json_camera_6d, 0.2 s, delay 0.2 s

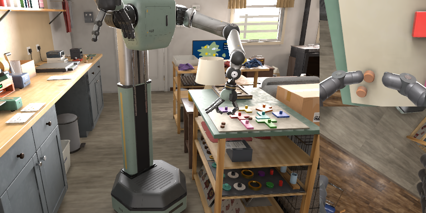R -171 -260 968, 2 94 33, 73 -24 64, 126, tips 0 -75 145, 23 74 147, 0 74 147, -23 74 147. L 357 43 1460, -12 93 33, 99 13 1, 23, tips 0 21 129, 23 -98 133, 0 -19 131, -23 -101 131. Base. Camera 1365, -2 -94 -33
{"right": {"position": [-0.171, -0.260, 0.968], "rotation": [-0.687, -0.228, 0.690, 0.726, -0.242, 0.643], "gripper": 0.126, "thumb": [0.000, -0.075, 0.145], "index": [0.023, 0.074, 0.147], "middle": [0.000, 0.074, 0.147], "ring": [-0.023, 0.074, 0.147]}, "left": {"position": [0.357, 0.043, 1.460], "rotation": [0.034, -0.333, 0.942, 0.992, 0.126, 0.009], "gripper": 0.023, "thumb": [0.000, 0.021, 0.129], "index": [0.023, -0.098, 0.133], "middle": [0.000, -0.019, 0.131], "ring": [-0.023, -0.101, 0.131]}, "base": [0.000, 0.000, 0.000]}

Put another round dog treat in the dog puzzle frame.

{"right": {"position": [-0.172, -0.260, 0.969], "rotation": [-0.687, -0.227, 0.690, 0.726, -0.243, 0.643], "gripper": 0.126, "thumb": [0.000, -0.075, 0.145], "index": [0.023, 0.074, 0.147], "middle": [0.000, 0.074, 0.147], "ring": [-0.023, 0.074, 0.147]}, "left": {"position": [0.343, 0.057, 1.430], "rotation": [0.139, -0.330, 0.934, 0.984, 0.153, -0.092], "gripper": 0.023, "thumb": [0.000, 0.021, 0.129], "index": [0.023, -0.102, 0.129], "middle": [0.000, -0.020, 0.131], "ring": [-0.023, -0.103, 0.128]}, "base": [0.000, 0.000, 0.000]}
